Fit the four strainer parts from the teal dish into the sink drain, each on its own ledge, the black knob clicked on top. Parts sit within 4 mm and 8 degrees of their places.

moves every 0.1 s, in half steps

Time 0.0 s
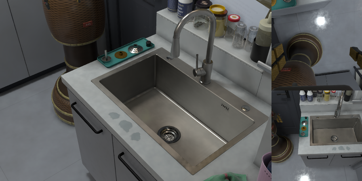C541 R407680608500600499414499449132e400554696

R499496502
B502498501
B506492502
B512484504
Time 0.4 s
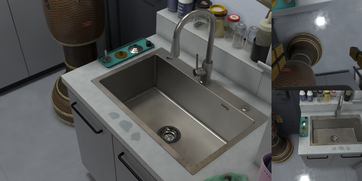C541 R407680606500600499414499448132e400554694

R497500497 B519475506
B525468507
B531461509
B535456511
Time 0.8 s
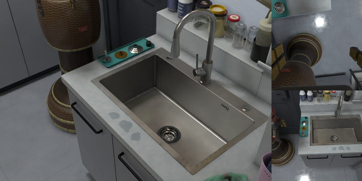C541 R404680589500600499415499447132e395554679

B539451512
B542447512
B544444513
B544443514
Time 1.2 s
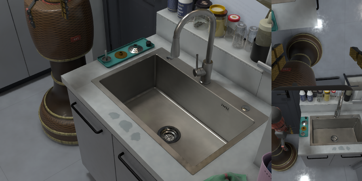C541 R399680564500600499418499443132e387554654

B544444514
B543445513
B541448512
B538452511
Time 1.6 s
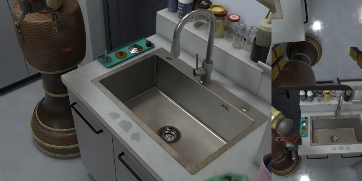C541 R395680537500600499420500440132e380554627

B534457510
B529463509
B524470507
B518478505
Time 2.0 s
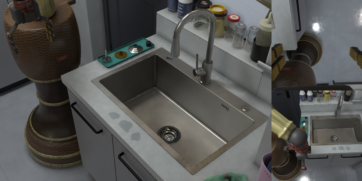C541 R393680520500600499421500439132e376553608

B511486504
hold
hold
hold
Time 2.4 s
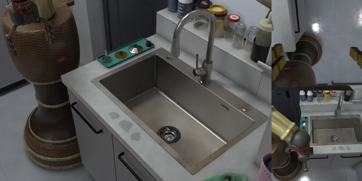C541 R393680518500600499421499438132e375553604

R512502515500500500460
R526510530500500500460
R545516554500500500460
R558518571
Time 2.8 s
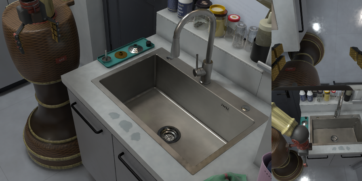C541 R400683525499600499421499438131e376553607

R565520582
R568520585503500499460
R568522583503500499460
R567522582501500498460
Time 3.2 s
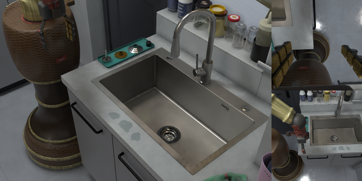C541 R414688542499600499421499438100e378552614

R564524584501500498460
R564522584501500498460
R567522582503500499460
R567522582
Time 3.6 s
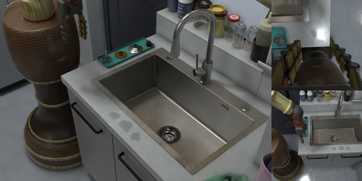C541 R428693559498600499421498439064e380553618

R567522582
R567522582501502496500
R565522582
R565522582
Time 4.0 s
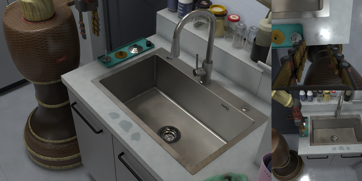C541 R442698576499600498421498439047e384554620

R562522579
R558520571
R544514556
R531508538
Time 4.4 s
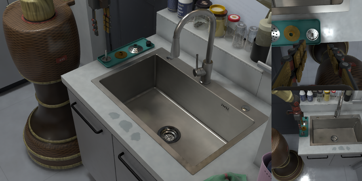C541 R454702589499600499421499439047e391555621

R514502520
R502500507503500499500
hold
hold
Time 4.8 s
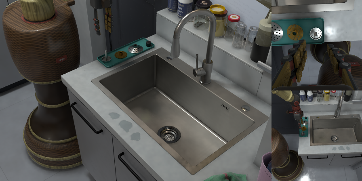C541 R455703591500600500421500439047e392556621

R497496501
hold
R497494501
R496494501
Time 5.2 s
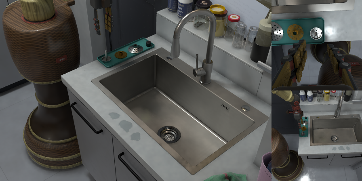C541 R455702591500600500421500439047e392556621

hold
hold
R496496499
hold
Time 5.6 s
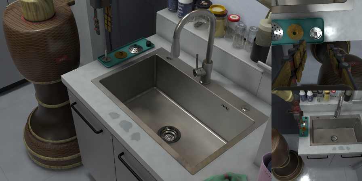C541 R455702591500600500421500439047e392555621

R497498501
R497508501e505512498
R497526501e505528498
R496542501e508542496
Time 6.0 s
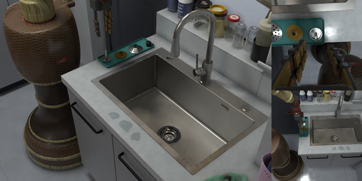C541 R455706591500600500421500439047e392558621

R497548501e510546495
R498544499e508544496
R498540499e505544498
R496538499e503544499
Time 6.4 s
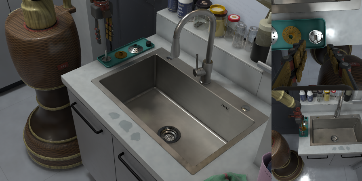C541 R455716591500600500421500439047e393567620

R496540501e503544499
R497532501e500542500
R497518501e495532502
hold
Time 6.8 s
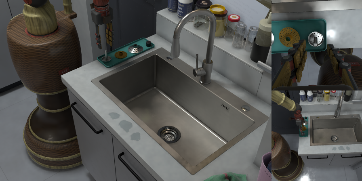C541 R455722591500600500421500439047e392575621

hold
hold
hold
R498502499500500500481
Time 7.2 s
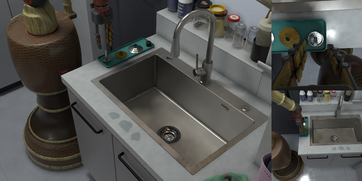C541 R455722591500600500421500439047e392575621

R499516502
R501532504
R500546506
R501548503
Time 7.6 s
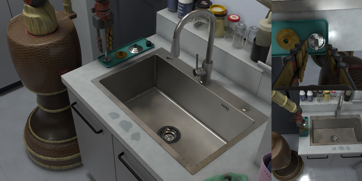C541 R455730592499600500421499439036e397578619

R497540501
R497526501
R496512501
hold
